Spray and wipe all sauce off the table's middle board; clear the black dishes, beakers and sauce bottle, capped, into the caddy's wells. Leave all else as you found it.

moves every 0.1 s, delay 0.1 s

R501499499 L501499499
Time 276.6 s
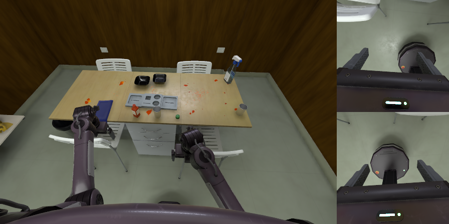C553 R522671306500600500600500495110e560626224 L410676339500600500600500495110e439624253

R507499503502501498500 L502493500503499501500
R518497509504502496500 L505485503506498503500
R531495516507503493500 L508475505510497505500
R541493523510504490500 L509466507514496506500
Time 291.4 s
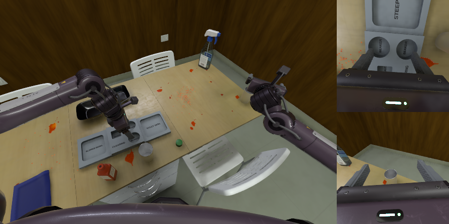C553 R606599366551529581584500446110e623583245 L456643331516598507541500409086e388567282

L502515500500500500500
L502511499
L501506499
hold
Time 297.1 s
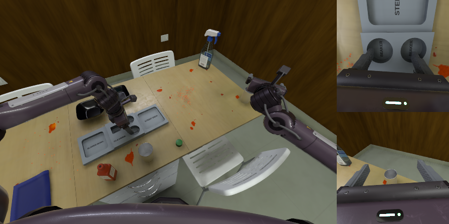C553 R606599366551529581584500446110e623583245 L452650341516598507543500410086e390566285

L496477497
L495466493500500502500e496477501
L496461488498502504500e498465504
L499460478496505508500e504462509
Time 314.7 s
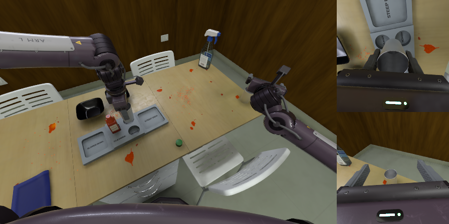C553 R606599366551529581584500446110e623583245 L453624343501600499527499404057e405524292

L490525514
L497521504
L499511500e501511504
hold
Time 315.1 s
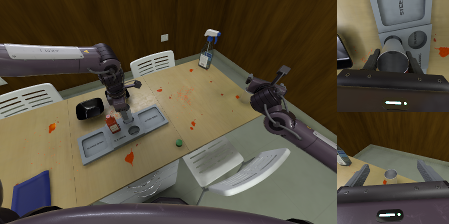C553 R606599366551529581584500446110e623583244 L450634348500600500527500404057e406532296

L500499499
hold
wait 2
L499500499
L500503499
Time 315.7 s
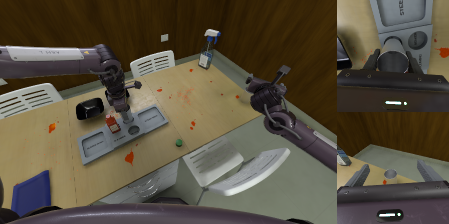C553 R606599366551529581584500446110e623583244 L450634348500600500527500404057e406533296

L500505499500499499500
L500505499
L499504499
L500504499
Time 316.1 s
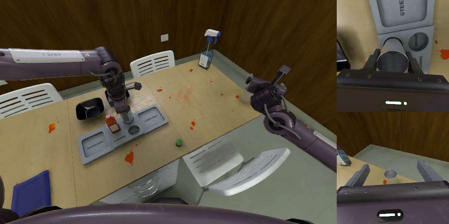C553 R606599366551529581584500446110e623583244 L450636348501600500528500404057e406534297

L500505499
L500505498
L499505498
L499505499
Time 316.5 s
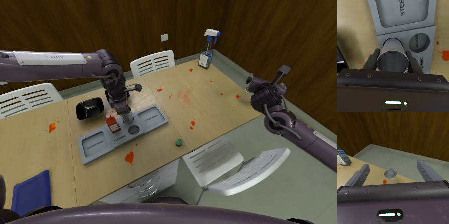C553 R606599366551529581584500446110e623583244 L450639348501600500528500404057e406535297

L500505500e501509503
L500505499e499511502
L499504499e501507502
L499502499e502504502
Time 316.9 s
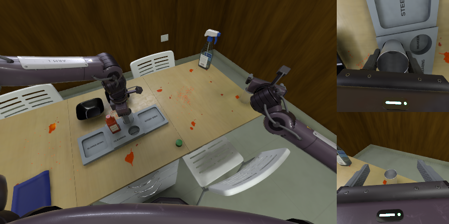C553 R606599366551529581584500446110e623583244 L450642348501600500528500404057e406539298

hold
hold
hold
L500499499500500500515
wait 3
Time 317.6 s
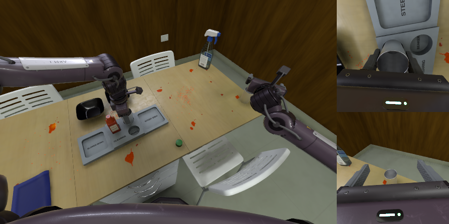C553 R606599366551529581584500446110e623583244 L450642348501600500528500404057e406539298

hold
L499500499
L499494499
L499484499
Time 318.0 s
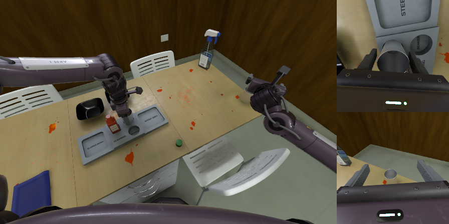C553 R606599366551529581584500446110e623583244 L450642348501600500528500404072e406539298

L500473499
L499465498
L500458497
L501451496
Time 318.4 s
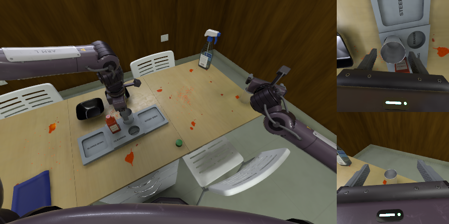C553 R606599366551529581584500446110e623583244 L450629348501600500528500404072e404535296

L502448493e502471490
L503448490e505465488
L504449487e507462485
L505450485e509461482
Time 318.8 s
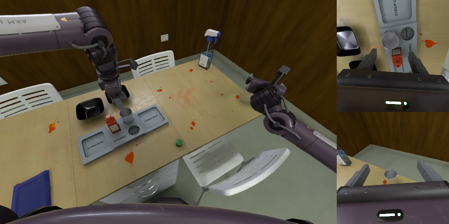C553 R606599366551529581584500446110e623583244 L451607345501600500528500404072e403523290

L505451485e510462480
L505452485e510468481
L504459487e509475484
L502470491e510480487
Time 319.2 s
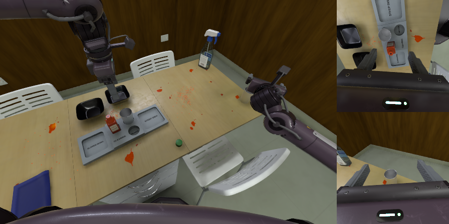C553 R606599366551529581584500446110e623583245 L454586339501600500528500404072e406507281

L501482495e509486492
L500492498
R499499499 L499498499
hold
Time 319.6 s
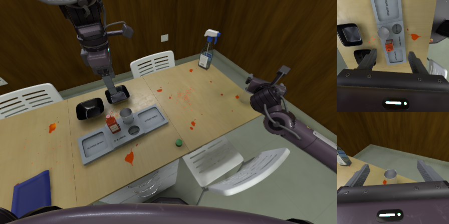C553 R606599367551529581584500446110e623583245 L454579337501600500528500404072e408500277

hold
hold
hold
B495496502
B486488504
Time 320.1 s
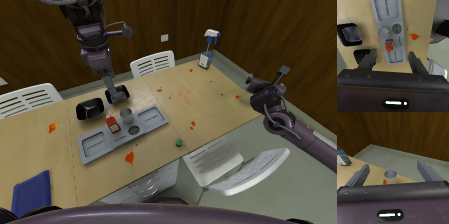C553 R606599366551529581584500446110e623583245 L454579337501600500528500404072e409501277

B476479508
B467471510
B460465512
B456461514
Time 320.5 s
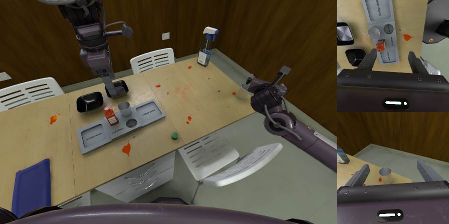C553 R606598365552529581584500446110e622582245 L454579336501600500528500404072e407500278

B454459515
B454459515
B456461514
B459464513
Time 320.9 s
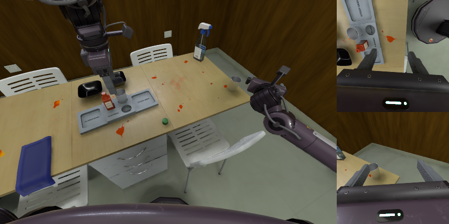C553 R606599366551529581584500446110e621583247 L454579337501600500528500404072e407501280

B465470511
B473476509
B482484506
B491492503
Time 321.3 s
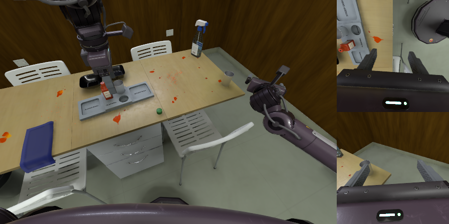C552 R606599367551529581584501446110e621583247 L454579338500600500528500404072e407501280

B498497501
B501494502
B502488505
B502481507
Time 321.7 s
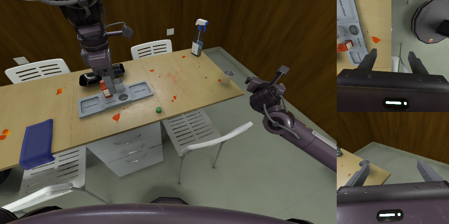C553 R606599367551529581584500446110e623583244 L454580338501600500528499404072e409501277

B502475509
B503469511
B504465513
B505460515
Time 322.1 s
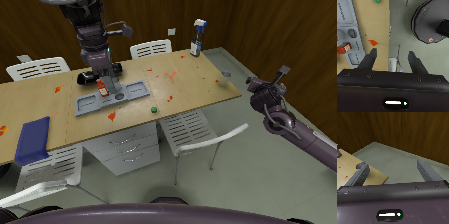C552 R606599366551529581584500446110e621583244 L454579337501600500528500404072e407501278

B505456517
B506452519
B506448520
B507444521
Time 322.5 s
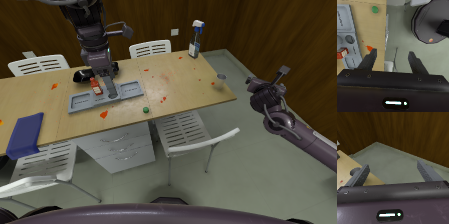C553 R606599366551529581584500446110e621583244 L454579337501600500528500404072e407501278

B507441522
B508439523
B508437524
B508436524
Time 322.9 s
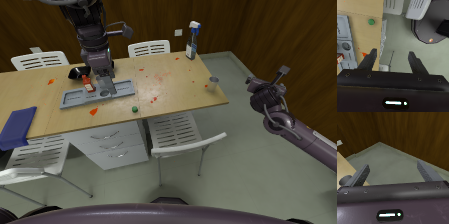C553 R606599367551529581584500446110e620583244 L454579337501600500528500404072e406501278

B508435524
B508435524
B508434525
B508436525
